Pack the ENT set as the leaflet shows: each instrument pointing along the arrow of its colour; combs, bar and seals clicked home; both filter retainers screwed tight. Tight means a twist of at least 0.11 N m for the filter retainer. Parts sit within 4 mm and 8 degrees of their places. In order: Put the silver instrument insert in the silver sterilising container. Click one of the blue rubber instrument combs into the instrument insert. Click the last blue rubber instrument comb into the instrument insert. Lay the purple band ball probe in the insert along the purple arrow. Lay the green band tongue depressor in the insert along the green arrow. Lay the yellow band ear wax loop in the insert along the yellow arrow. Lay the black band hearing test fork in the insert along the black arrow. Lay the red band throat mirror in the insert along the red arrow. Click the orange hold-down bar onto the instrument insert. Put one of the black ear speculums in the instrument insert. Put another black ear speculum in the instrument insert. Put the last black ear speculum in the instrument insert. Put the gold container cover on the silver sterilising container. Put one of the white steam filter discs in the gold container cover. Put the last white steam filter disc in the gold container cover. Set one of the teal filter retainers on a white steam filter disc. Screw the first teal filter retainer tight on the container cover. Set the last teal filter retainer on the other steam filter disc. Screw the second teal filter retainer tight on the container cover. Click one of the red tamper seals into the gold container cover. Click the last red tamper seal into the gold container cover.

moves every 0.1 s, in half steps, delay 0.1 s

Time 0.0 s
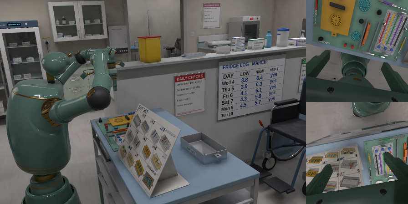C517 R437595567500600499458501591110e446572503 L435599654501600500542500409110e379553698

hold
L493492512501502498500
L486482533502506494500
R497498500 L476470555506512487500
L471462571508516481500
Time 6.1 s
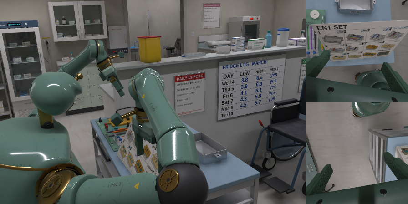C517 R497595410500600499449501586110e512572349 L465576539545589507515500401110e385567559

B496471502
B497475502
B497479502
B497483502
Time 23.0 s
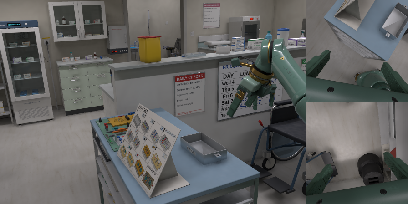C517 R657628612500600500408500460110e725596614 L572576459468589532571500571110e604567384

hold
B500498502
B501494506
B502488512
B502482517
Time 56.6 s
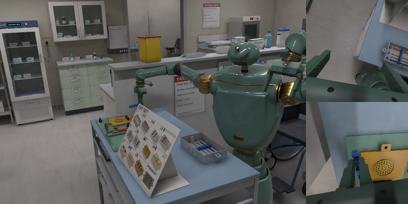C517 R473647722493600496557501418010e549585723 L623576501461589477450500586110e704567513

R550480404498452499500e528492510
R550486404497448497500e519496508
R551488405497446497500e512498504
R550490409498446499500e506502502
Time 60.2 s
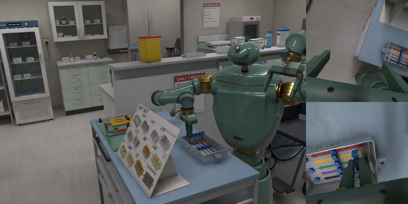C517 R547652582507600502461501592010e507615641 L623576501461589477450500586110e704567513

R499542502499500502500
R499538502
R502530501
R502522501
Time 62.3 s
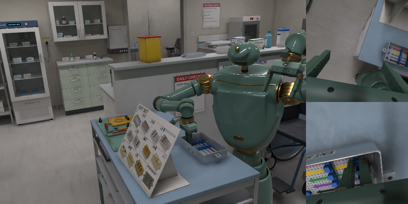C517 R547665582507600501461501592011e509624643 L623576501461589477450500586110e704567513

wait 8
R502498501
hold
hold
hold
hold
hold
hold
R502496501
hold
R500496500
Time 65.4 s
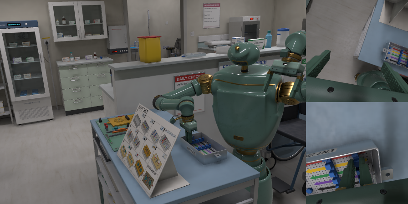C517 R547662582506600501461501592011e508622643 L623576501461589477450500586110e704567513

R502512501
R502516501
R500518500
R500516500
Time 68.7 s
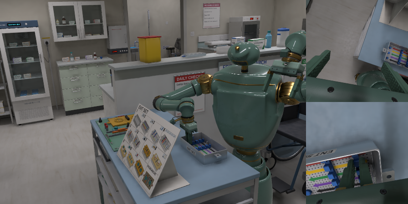C517 R547664582507600501461501592011e509623643 L623576501461589477450500586110e704567513

R500492500
R502490501
R502492501
hold
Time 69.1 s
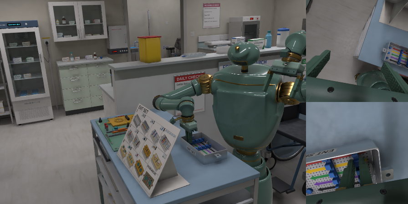C517 R547662582506600501461501592011e508622643 L623576501461589477450500586110e704567513

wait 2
R500504500
R500512500
R500518503
R500520503
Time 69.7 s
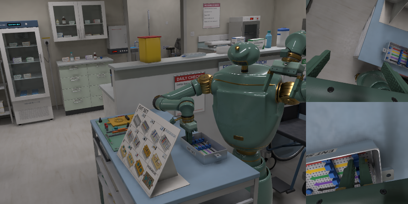C517 R547664582507600501461501592011e509623643 L623576501461589477450500586110e704567513

R500520500
R500526500
hold
hold
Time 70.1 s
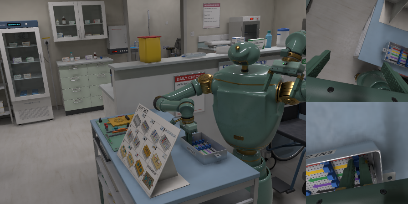C517 R547665582507600501461502592011e509624643 L624576501461589477450500586110e704567513

R500516503
R500508503
R502502501
R500498500e501506498
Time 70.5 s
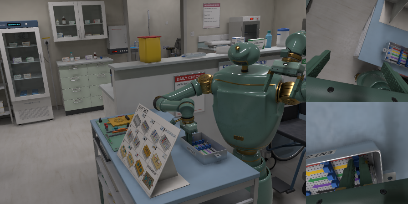C517 R547665582506600501461502592011e509624643 L624576501461589477450500586110e704567513

hold
hold
R502498501
hold
hold
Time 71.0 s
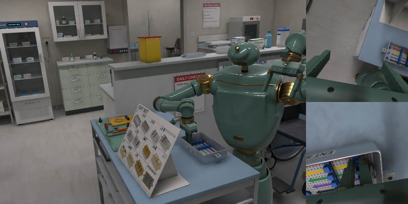C517 R547665582506600501461502592011e509625643 L623576501461589477450500586110e704567513

hold
R502496501
hold
R500496500
R500496500
hold
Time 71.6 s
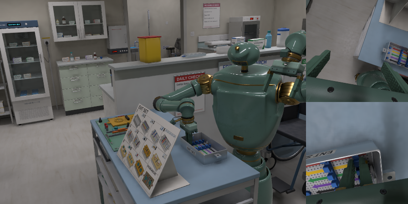C517 R547665582506600501461501592011e509624643 L623576501461589477450500586110e704567513

hold
hold
R502498501498500499510
hold
hold
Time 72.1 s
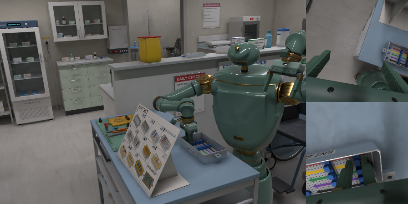C517 R547664582506600501461501592021e509624643 L623576501461589477450500586110e704567513

hold
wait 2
R500462500
R497424503500502500500
R483402517500514500500
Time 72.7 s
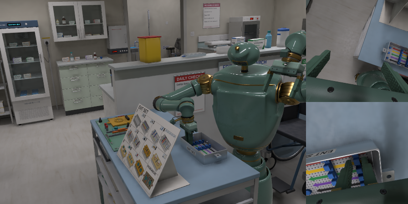C517 R547662582507600501461502592021e508623643 L623576501461589477450500586110e704567513

R468406536500528500497
R452420553500538500500
R443436564502544501500
R438450571502548501500
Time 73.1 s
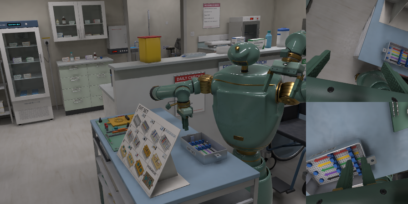C517 R541643588506600499477502597018e504607650 L623576501461589477450500586110e704567513

R434460572502552501500
R434470575502554501500
R434478575503554503500
R433488577503554503500
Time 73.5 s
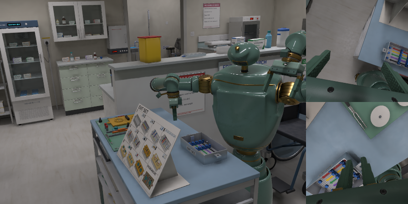C517 R528635603505600497513502599018e506599671 L623576501461589477450500586110e704567513

R431498576502556504500
R433508577502556504500
R433516577503556503500
R434526575502554501500
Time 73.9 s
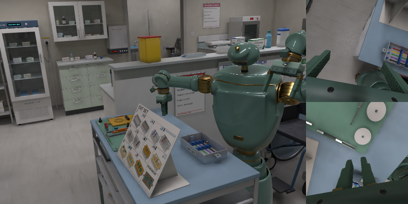C517 R514634618502600497550502586018e513597690 L623576501461589477450500586110e704567513

R435534574503552503500
R438544573503550503500
R441552570503548503500
R446562564503542503500
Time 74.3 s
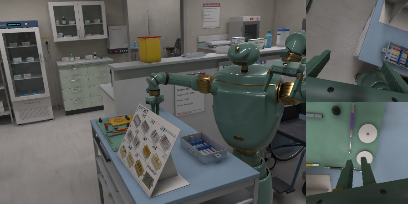C517 R501641633501600498579501561018e521596703 L623576501461589477450500586110e704567513

R457570553502536501500
R474566533502524501500
R489556514500514503500
R497532503
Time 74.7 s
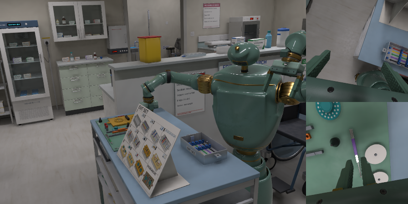C517 R491655644500600499592500539018e526595708 L623576501461589477450500586110e704567513

R502510501
hold
hold
hold
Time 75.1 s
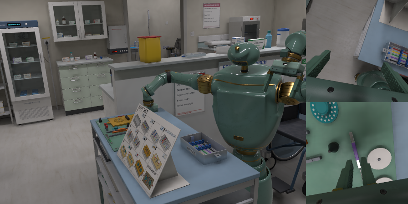C517 R491659645499600499593501536018e526595708 L623576501461589477450500586110e704567513

hold
hold
hold
R498500499
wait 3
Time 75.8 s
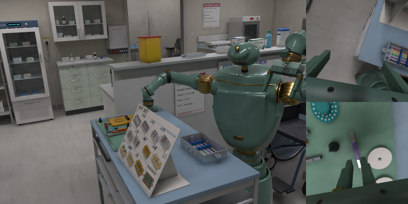C517 R491659644499600499593501537018e526595708 L623576501461589477450500586110e704567513

R502516501
R500532500
R500536500501502498500
R500530500
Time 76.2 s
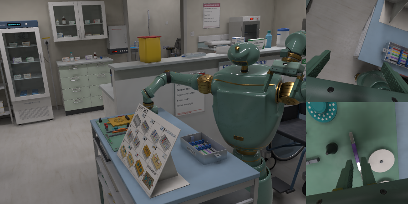C517 R491663644499600499593501536018e525595708 L623576501461589477450500586110e704567513

R502522501500500500500
R502514501
R502506501
R500502500
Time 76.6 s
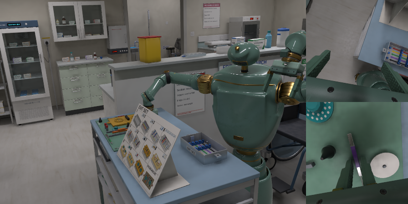C517 R491667644500600499593500536018e525596707 L623576501461589477450500586110e704567513

R500500500
R500500500500500500482
hold
hold
hold
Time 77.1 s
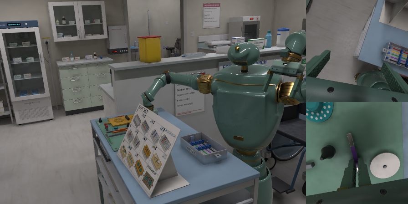C517 R491668644500600499593500536007e524596707 L623576501461589477450500586110e704567513

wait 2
R502484501
R502466501
R500448500e507502508
R504438495
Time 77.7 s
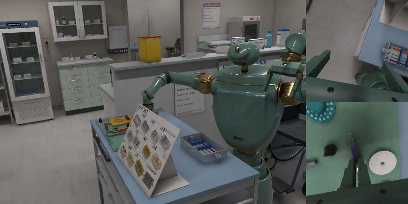C517 R491663644500600499593501536007e525596707 L623576501461589477450500586110e704567513

R522424479
R545418460
R567434439
R582456425
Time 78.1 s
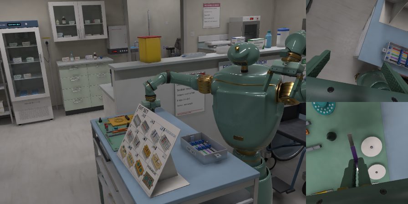C517 R497648639499600499593501536007e525595707 L623576501461589477450500586110e704567513

R589474418498498499500
R595482415
R595488415
R595492415501498498500e446516398
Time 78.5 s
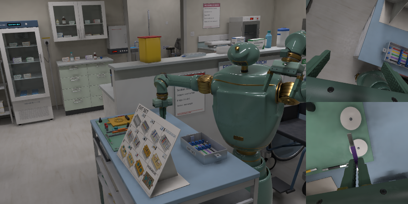C517 R515642622499600499593501537007e517598697 L623576501461589477450500586110e704567513

R595498415
R595502415
R596510416498498499500
R596516416
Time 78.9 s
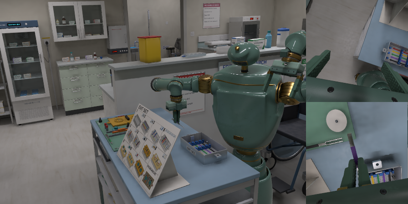C517 R534642605500600500593500537007e506600673 L623576501461589477450500586110e704567513

R593522416
R592528418
R588532422
R582534430498498499500
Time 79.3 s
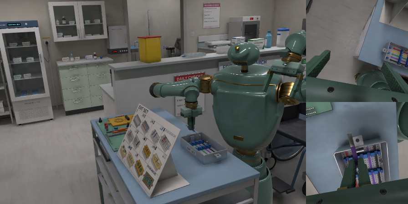C517 R553648587500600500592500538007e504602644 L623576501461589477450500586110e704567513

R563534448e527532419
R542532467
R521522484
hold
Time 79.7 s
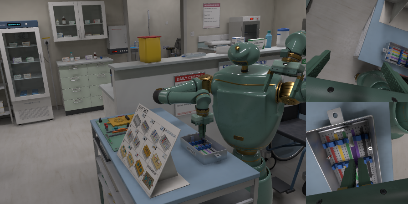C517 R564654578500600500592500539007e510607626 L623576501461589477450500586110e704567513

hold
hold
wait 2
R500500503
hold
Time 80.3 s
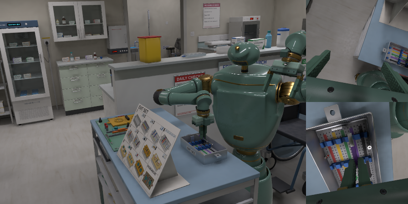C517 R565655577501600499592500539007e510608625 L623576501461589477450500586110e704567513

hold
hold
R500516500
R500534500
R499538502
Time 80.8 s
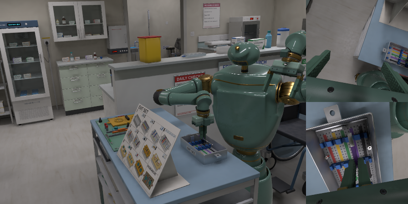C517 R565656577501600499592500539007e510609625 L623576501461589477450500586110e704567513

R499534502
R502526501
R502518501
R502512501
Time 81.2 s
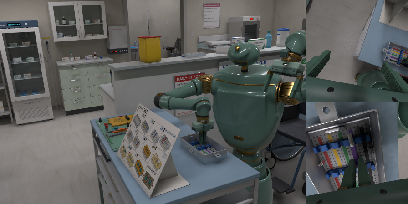C517 R564663577501600499592499539007e511615626 L623576501461589477450500586110e704567513

R499510502
hold
hold
hold
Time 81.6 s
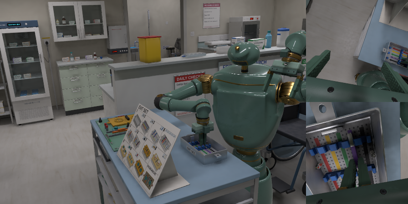C517 R564666577501600499592499539007e511617627 L623576501461589477450500586110e704567513

R500500500500500500510
R500500500500500500505
hold
R502498501
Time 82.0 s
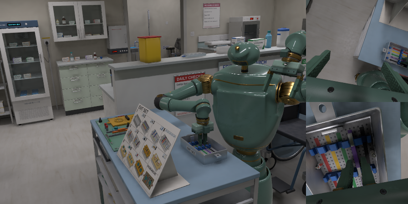C517 R564666577501600499592499539012e511617627 L623576501461589477450500586110e704567513

hold
hold
hold
R500484500
R500466500
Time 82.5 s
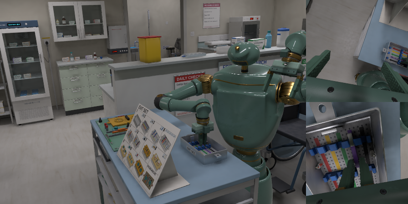C517 R564665577501600499592499539012e511617627 L623576501461589477450500586110e704567513

R502448501
R496440502500502500500e493458497
R468438510501518498500e483456527
R435444520500536497503e474458561
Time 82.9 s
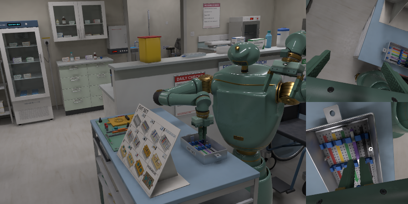C517 R563655578501600499593499537012e510609626 L624576501461589477450500586110e704567513

R412466529500546497500
R404488533501552496500
R406498534503556497500
R408500534503560497500
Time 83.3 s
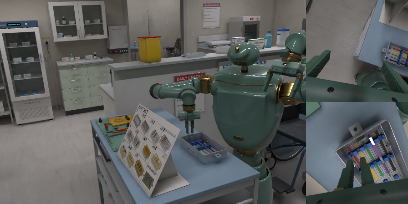C517 R545649584504600499600496503015e505603642 L623576501461589477450500586110e704567513

R413502535500562497500
R414502536500562497500
R416500537500562497500
R419500537498564496500
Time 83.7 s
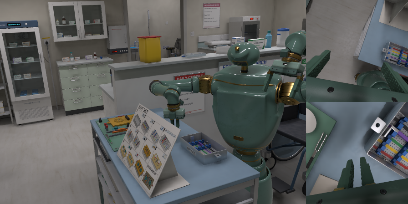C517 R527649591506600497591494460015e504602660 L623576501461589477450500586110e704567513

R420500536497566497500
R420500536498568499500
R421500537498568499500
R423500535497566497500
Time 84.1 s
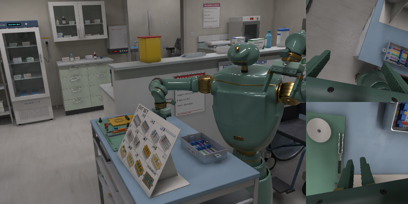C517 R510649598506600493562491422015e506601673 L623576501461589477450500586110e704567513

R421500534496566499500
R418500531496568499500
R418500529494568501500
R416500525496566502500
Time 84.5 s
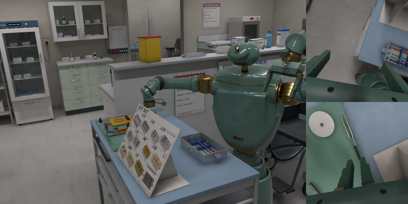C517 R493649605503599487518487402015e509600681 L623576501461589477450500586110e704567513

R416498522496566502500
R414500518496566502500
R410500512496564502500
R406500509496564505500
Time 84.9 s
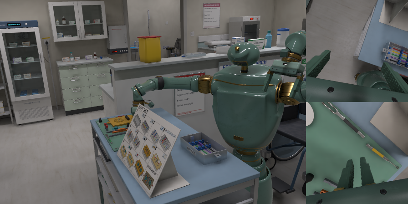C517 R475650609496599485470484406015e509600683 L623576501461589477450500586110e704567513

R405500503496562505500
R403498499496560505500
R400498494498558506500
R399500491498556506500
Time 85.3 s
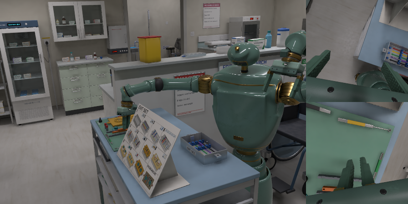C517 R454650610489598485432481429015e507601675 L623576501461589477450500586110e704567513

R400510486498550506500
R409520485498544506500
R439534489501532506500
R471540495501520506500
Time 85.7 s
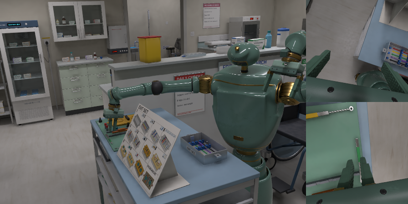C517 R434653608483598489412479457015e504602657 L623576501461589477450500586110e704567513

R490528497
hold
R501500498
hold
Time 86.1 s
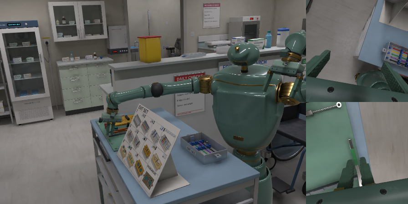C517 R432658608480598490410478462015e504604652 L623576501461589477450500586110e704567513

hold
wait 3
R501498498
hold
hold
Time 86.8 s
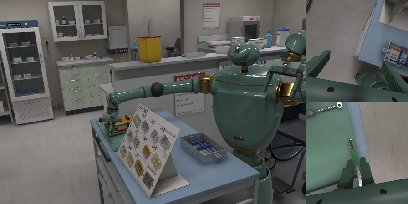C517 R432658607480598490410478462015e504604652 L623576501461589477450500586110e704567513

hold
R500516500
R500532500
R500538500
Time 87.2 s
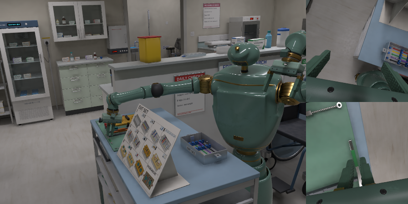C517 R432660607480598490410478462015e504605652 L623576501461589477450500586110e704567513

R500530500500502500500
R502520501
R502514501
R502508501
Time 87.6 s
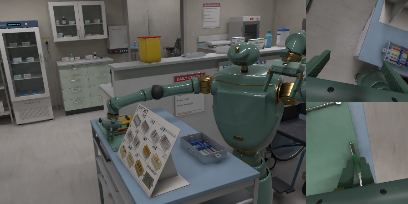C517 R432666607480598491410478462015e504607651 L623576501461589477450500586110e704567513

hold
hold
R502498501500500500485
hold
hold
